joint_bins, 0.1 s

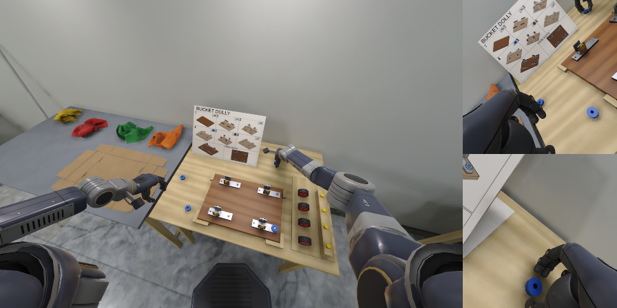R joints 22 59 -91 28 46 -31 46, 689 -274 23, 0 1 -100, 97 -26 0, 42, tips 15 18 124, 24 75 125, 6 76 125, -10 40 66, -21 39 60. L joints 84 89 -124 109 70 -21 8, 411 310 163, 1 0 -100, -91 42 -1, 42, tips 15 -18 124, 24 -75 126, 6 -76 125, -10 -40 66, -22 -39 59. Torso joints 699. Base. Head 0 49. Camera 112 1 758, 66 0 -75, 0 -100 0

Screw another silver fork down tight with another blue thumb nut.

127 128 129 126 129 128 126 113 128 128 128 128 128 128 128 128 128 128 128 128 128 128 128 128 128 128 128 128 128 128 113 128 128 128 128 128 128 128 128 128 128 128 128 128 128 128 128 128 128 128 128 128
